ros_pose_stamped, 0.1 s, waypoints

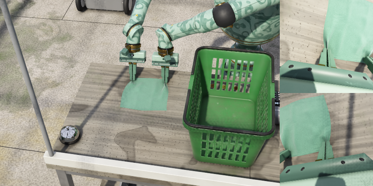R 613 -86 17, 29 33 -90, 74 -67 -1, 2. L 506 11 16, 20 23 -95, 73 -68 -1, 2. Camera 1307 1166 1301, -36 -62 -70, -84 54 -5
right_pose: {position: {x: 0.6134, y: -0.0861, z: 0.0165}, orientation: {x: -0.891, y: -0.394, z: -0.204, w: 0.094}}
right_gripper: {position: 0.0018}
left_pose: {position: {x: 0.5062, y: 0.0112, z: 0.0157}, orientation: {x: -0.906, y: -0.396, z: -0.138, w: 0.064}}
left_gripper: {position: 0.0021}

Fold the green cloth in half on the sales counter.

right_pose: {position: {x: 0.6107, y: -0.0837, z: 0.0120}, orientation: {x: -0.891, y: -0.394, z: -0.203, w: 0.095}}
right_gripper: {position: 0.0039}
left_pose: {position: {x: 0.5084, y: 0.0086, z: 0.0132}, orientation: {x: -0.906, y: -0.395, z: -0.140, w: 0.064}}
left_gripper: {position: 0.0037}
